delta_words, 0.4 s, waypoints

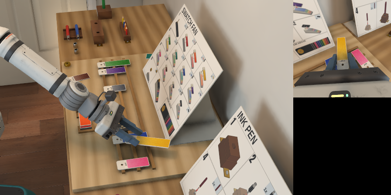R -31 937 1011, 80 57 -17, -22 1 -98, 35. Camera 1003, 0 61 79, 100 0 0

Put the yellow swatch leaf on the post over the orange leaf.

R left 102 up 7 away 96 tipaway 1 cw 28 tipleft 1 close 10
